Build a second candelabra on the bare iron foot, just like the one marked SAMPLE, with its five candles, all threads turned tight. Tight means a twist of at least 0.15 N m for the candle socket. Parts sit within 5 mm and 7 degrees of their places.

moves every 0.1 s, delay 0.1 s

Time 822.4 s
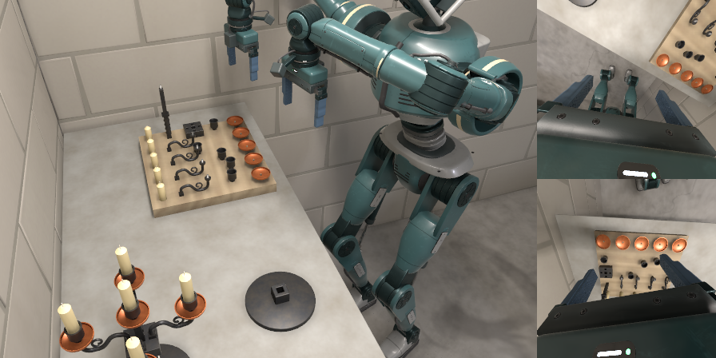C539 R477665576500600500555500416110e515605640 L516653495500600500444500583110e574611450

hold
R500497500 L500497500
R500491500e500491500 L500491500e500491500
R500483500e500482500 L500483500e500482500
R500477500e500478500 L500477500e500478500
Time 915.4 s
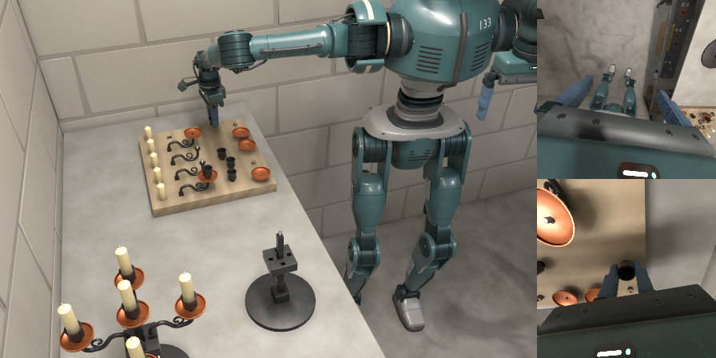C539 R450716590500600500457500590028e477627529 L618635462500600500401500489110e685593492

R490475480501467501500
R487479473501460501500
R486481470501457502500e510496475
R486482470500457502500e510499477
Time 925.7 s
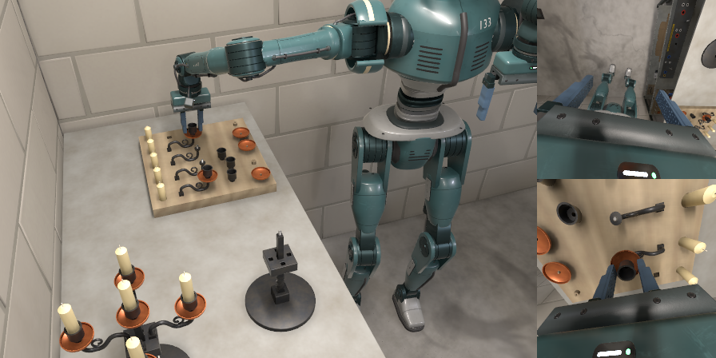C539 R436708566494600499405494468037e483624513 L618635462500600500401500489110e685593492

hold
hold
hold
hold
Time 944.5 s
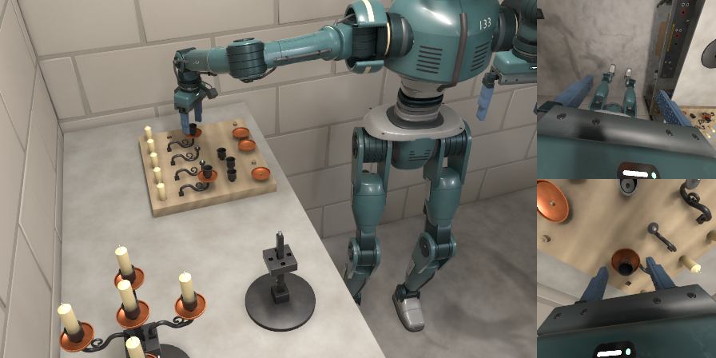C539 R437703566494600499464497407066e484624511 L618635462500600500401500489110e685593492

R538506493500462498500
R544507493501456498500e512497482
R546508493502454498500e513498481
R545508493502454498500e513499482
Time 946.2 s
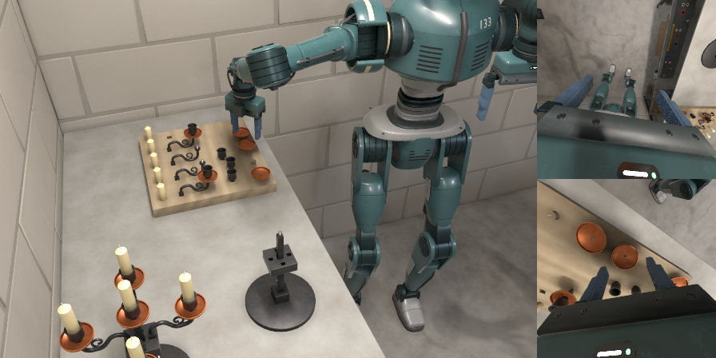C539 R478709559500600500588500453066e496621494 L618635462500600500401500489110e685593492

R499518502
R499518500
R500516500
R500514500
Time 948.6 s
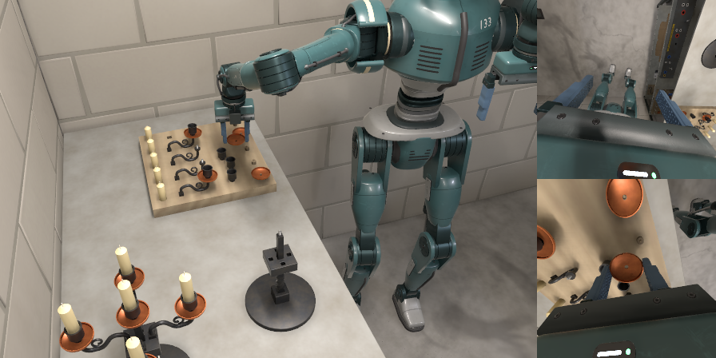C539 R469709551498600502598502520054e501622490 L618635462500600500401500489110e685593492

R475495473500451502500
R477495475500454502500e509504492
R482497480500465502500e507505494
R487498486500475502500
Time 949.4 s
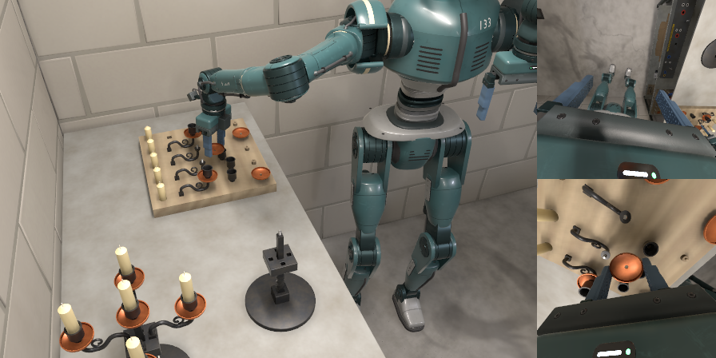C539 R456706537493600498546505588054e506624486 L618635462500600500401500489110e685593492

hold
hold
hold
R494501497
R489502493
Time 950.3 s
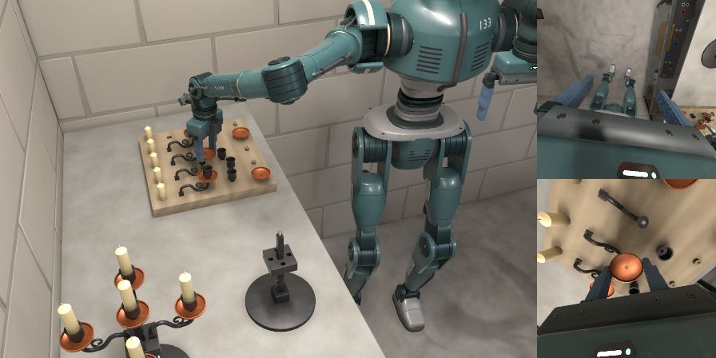C539 R450708532493600499547504588054e505625486 L618635462500600500401500489110e685593492

R494501495
R498500498500500500500
hold
hold
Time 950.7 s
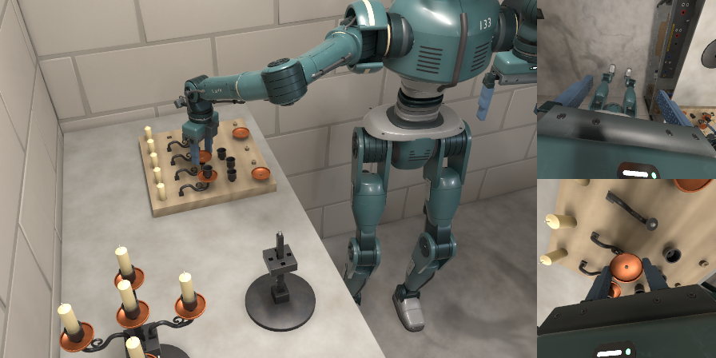C539 R447708530493600499547504588054e505626486 L618635462500600500401500489110e685593492

hold
R500502500
R500504500
R500505500
R500504501
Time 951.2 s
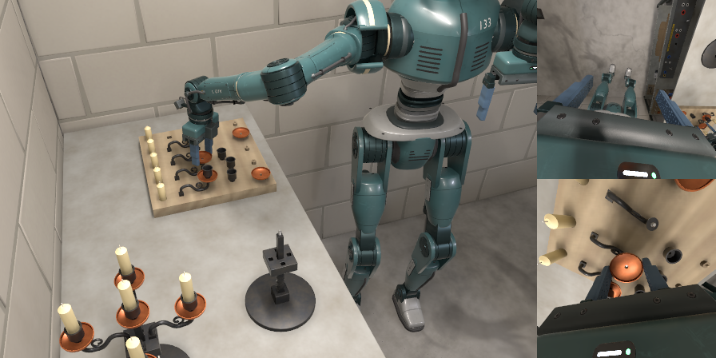C539 R447709530493600499547504588054e504626487 L618635462500600500401500489110e685593492

R500504500
R500505500
R500505500
R499504500
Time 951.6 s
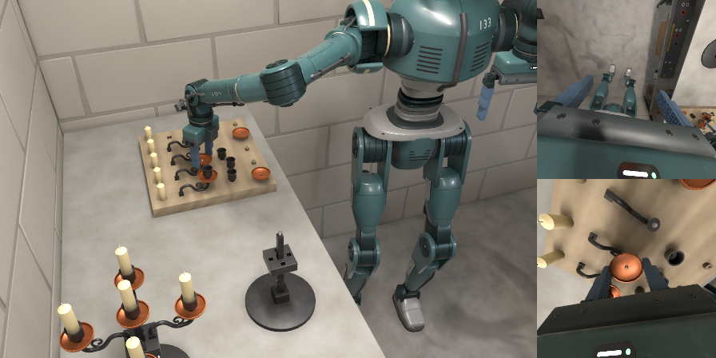C539 R447712531493600499547504588054e504627487 L618635462500600500401500489110e685593492

R500500500
hold
hold
hold
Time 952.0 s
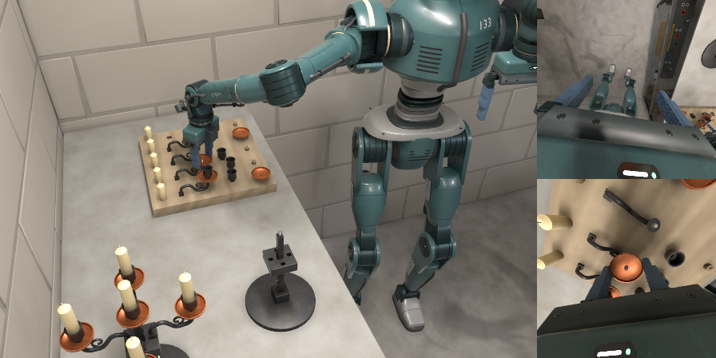C539 R447712531493600499547504588054e504627487 L618635462500600500401500489110e685593492

hold
hold
R500500500500500500512
hold
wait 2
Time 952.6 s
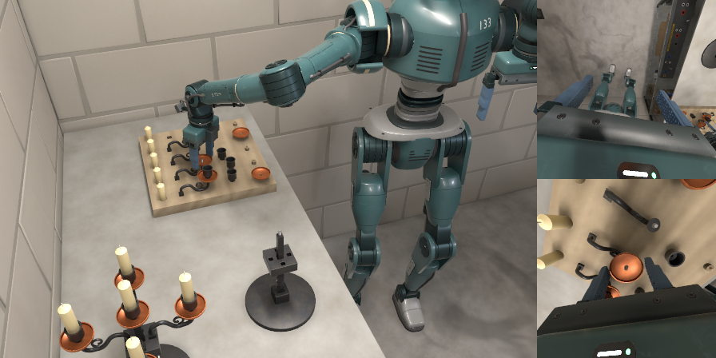C539 R447712531493600499547504588066e504627487 L618635462500600500401500489110e685593492

hold
R500494500
R501485500500499499500
R505481501500492499500
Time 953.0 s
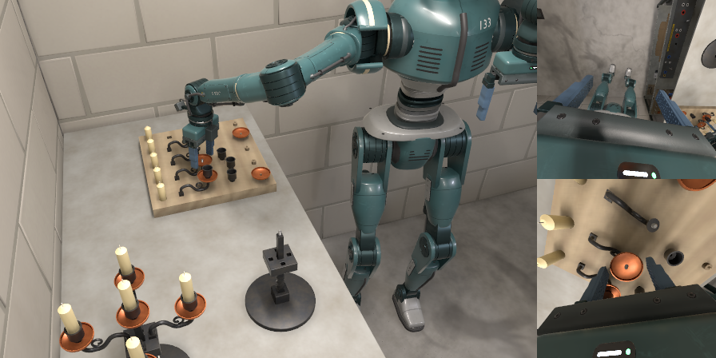C539 R447710531493600499546504588066e504627487 L618635462500600500401500489110e685593492

R510482503500481499500
R518489505501471498500
R527499508501464497500
R530505509501463497500
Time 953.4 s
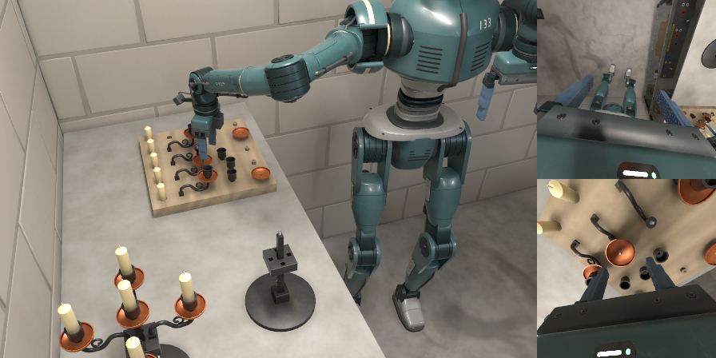C539 R454704532496600498515502599066e506623485 L618635462500600500401500489110e685593492

R530507509502464497500
R524506507502471498500
R517504506501479499500
R509502504500488499500
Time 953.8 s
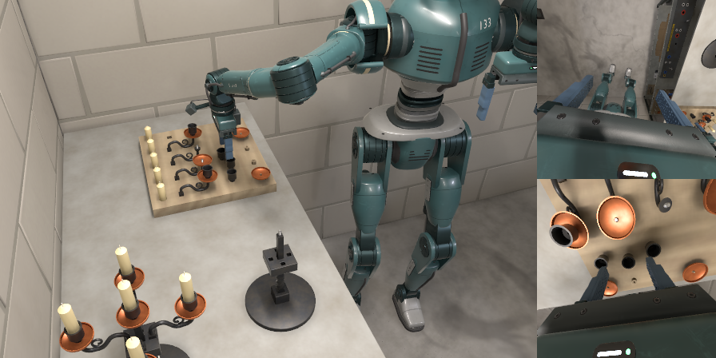C539 R465706536500600500467500594066e510624483 L618635462500600500401500489110e685593492

hold
hold
hold
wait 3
R500509500501500501474
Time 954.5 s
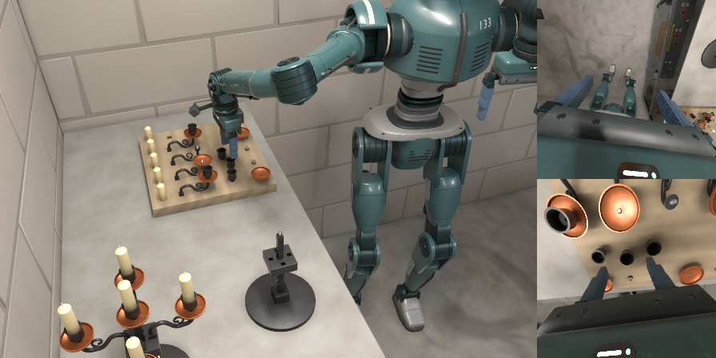C539 R467707537501600500460501592066e510624483 L618635462500600500401500489110e685593492

R500517501
R500520501
R500520500500500501500
R500519500
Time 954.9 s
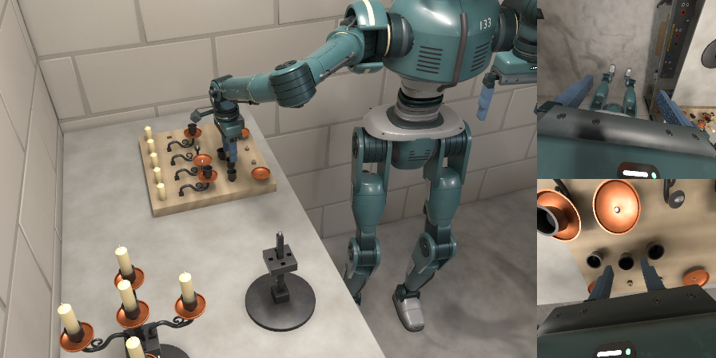C539 R467713537500600500460500592043e509626483 L618635462500600500401500489110e685593492

R500516500
R500509500
R500503500
hold
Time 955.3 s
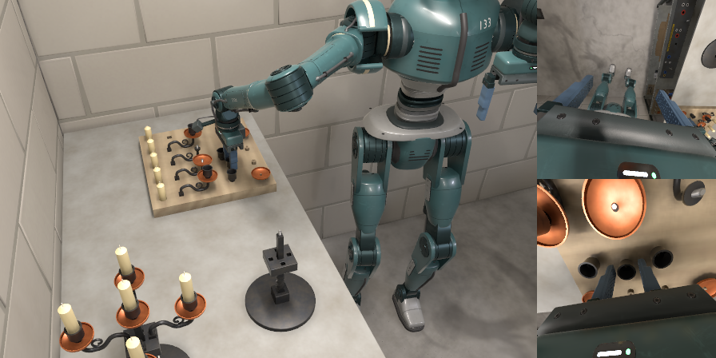C539 R467720537499600501460499592040e507629484 L618635462500600500401500489110e685593492

hold
R500500500500500500460
hold
hold
hold
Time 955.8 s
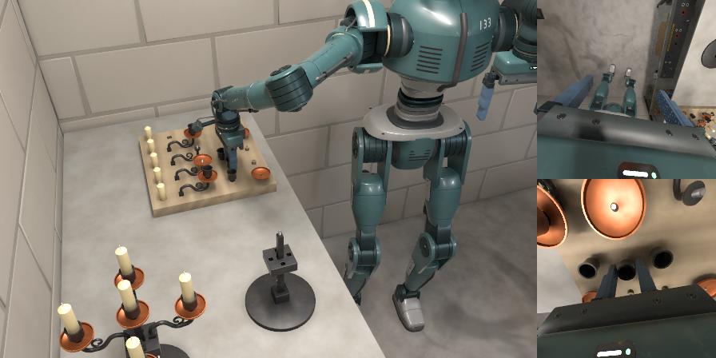C539 R467720537499600501460499592029e507629484 L618635462500600500401500489110e685593492

hold
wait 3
R500497500
R500491500
R496484499500492500500
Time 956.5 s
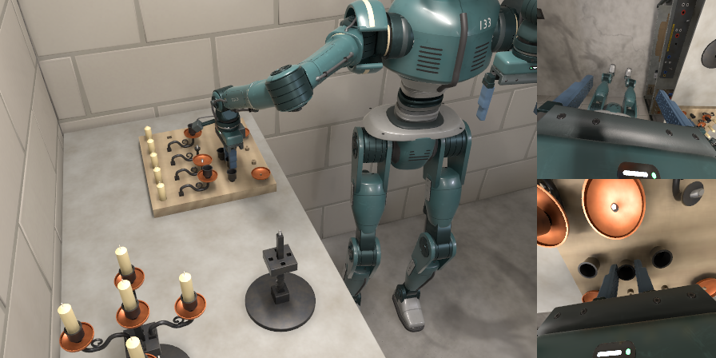C539 R467719537499600501460499592028e507629484 L618635462500600500401500489110e685593492

R489479497501478500500
R482473496501465500500
R478469495501457501500
R477469495501455501500
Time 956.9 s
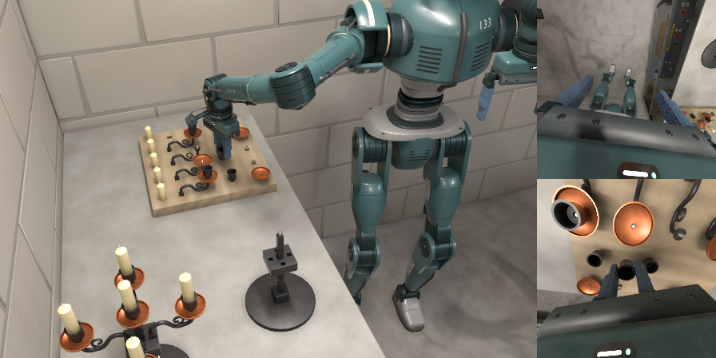C539 R461708536498600502428498570028e509627483 L618635462500600500401500489110e685593492

R478472494501453501500
R481483495501454502500
R486498497501455502500
R492508498500462502500
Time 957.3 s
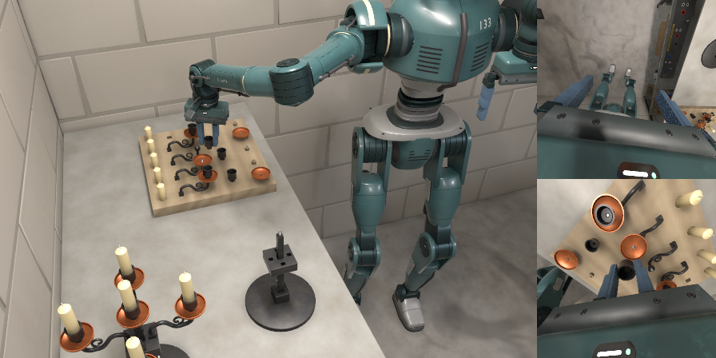C539 R452699533495600501400495506028e509625483 L618635462500600500401500489110e685593492

R496513499500472502500
R499512500500483501500
R500506500500493500500
hold
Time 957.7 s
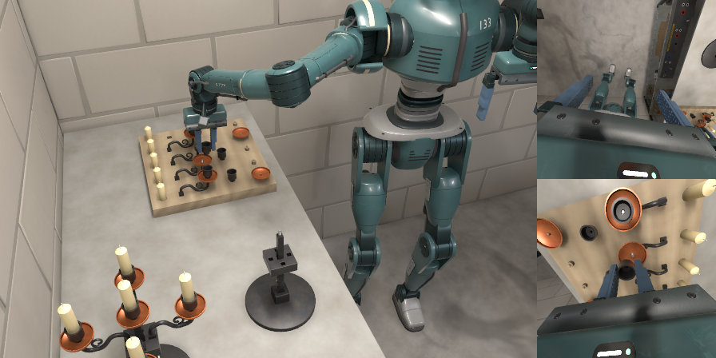C539 R451703533493600499405494469028e507627485 L618635462500600500401500489110e685593492

hold
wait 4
R497502498
R494504495499500500500
R493504495
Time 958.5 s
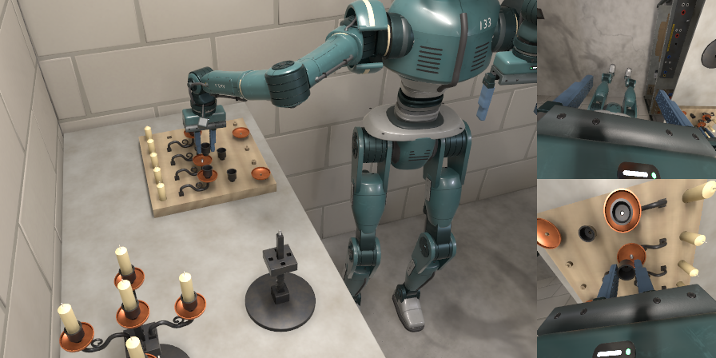C539 R450704532493600499405493469028e507627485 L618635462500600500401500489110e685593492

R493504496499500501500
hold
hold
hold
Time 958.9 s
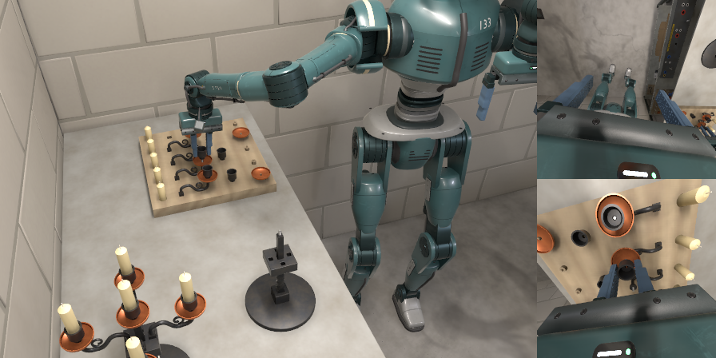C539 R447705531493600498405492469028e505627486 L618635462500600500401500489110e685593492

R500501499
R500503499
R500504500501499499500
R500505501
R500505500500500500500
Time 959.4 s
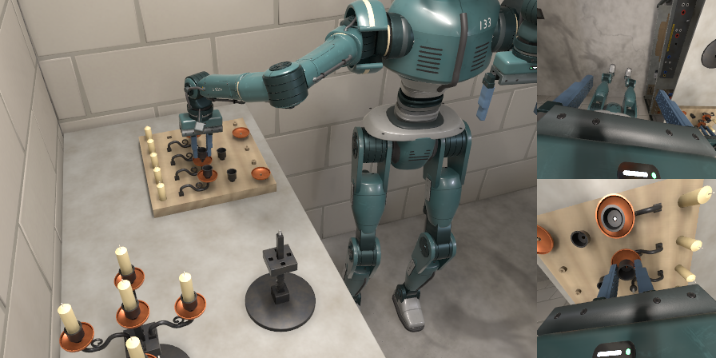C539 R448707531493600498405493468028e505628486 L618635462500600500401500489110e685593492

R500505500
R500503500
R500500500
hold
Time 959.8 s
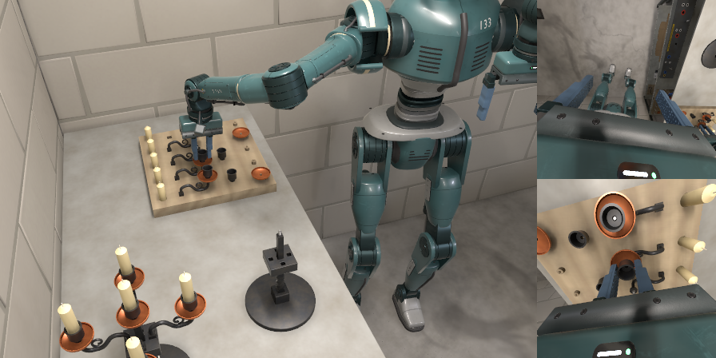C539 R447708531493600498405493468028e505629486 L618635462500600500401500489110e685593492

hold
hold
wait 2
R500500500499524500500
R500500500497548499500
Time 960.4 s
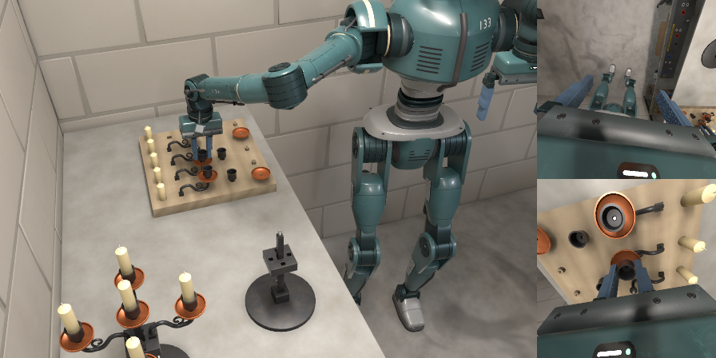C539 R447708531493600498404493473028e505628486 L618635462500600500401500489110e685593492

R500500500497555499500
R500500500497555499500
R500500500497556499500
R500500500497556500500
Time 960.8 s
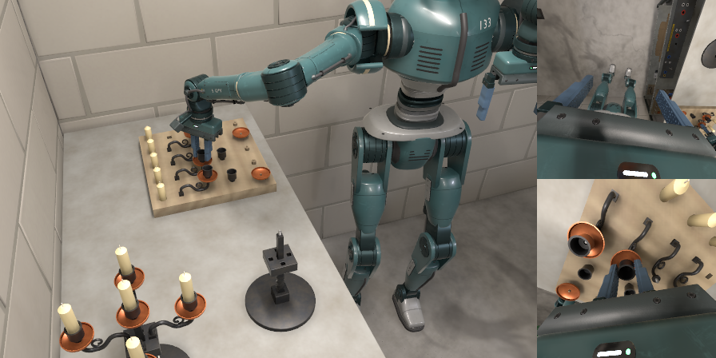C539 R447708531493600499416495554028e505627486 L618635462500600500401500489110e685593492

R500500500497557500500
R500500500497557499500
R500500500497556499500
R500500500497556499500
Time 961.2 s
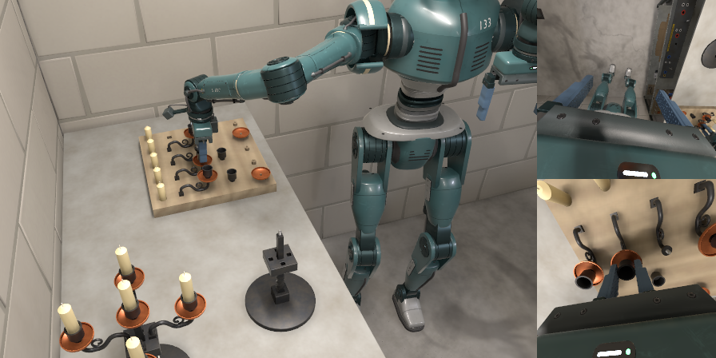C539 R448708530494600499486500599028e504625486 L618635462500600500401500489110e685593492

R500500500497556499500
R500500500497556499500
R500500500497557499500
R500500500497557499500
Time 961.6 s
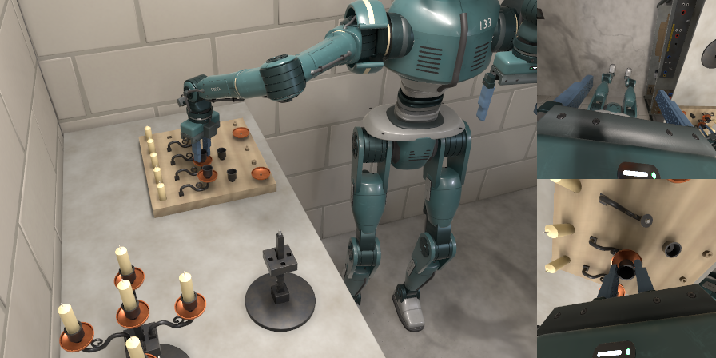C539 R447708530494600499566504575028e504624487 L618635462500600500401500489110e685593492

R500500500497556499500
R500500500497556498500
R500500500497556498500
R500500500497556499500
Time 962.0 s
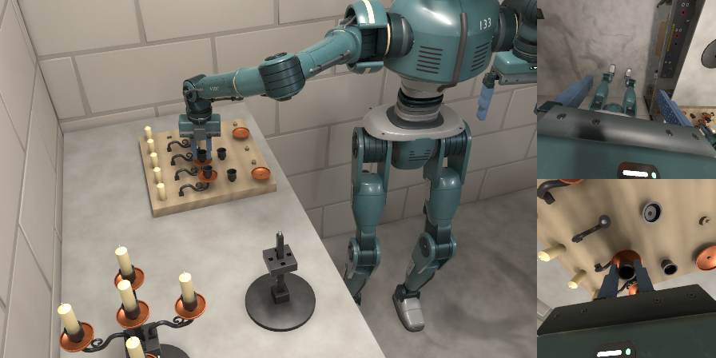C539 R447708530495600499600505499028e503623488 L618635462500600500401500489110e685593492

R500500500497555499500
R500500500497555499500
R500500501497556499500e501502499
R500500501497556499500
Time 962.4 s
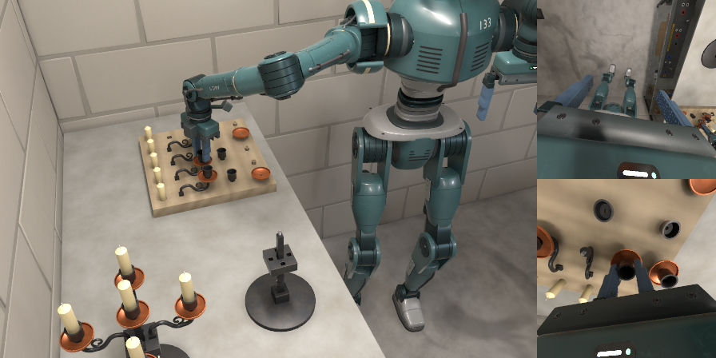C539 R447708530495600498564502424028e503623488 L618635462500600500401500489110e685593492

R500500500497556499500
R500500500497557499500
R500500500497556499500
R500500501497551500500
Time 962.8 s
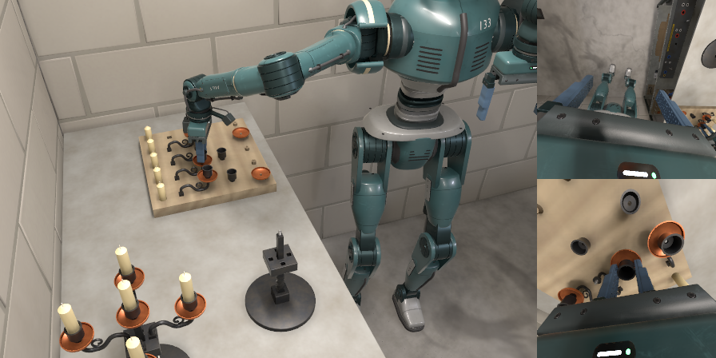C539 R447708530495600498484497401028e503623488 L618635462500600500401500489110e685593492

R500500501498532500500
R500500500
R500500500500502500500
hold
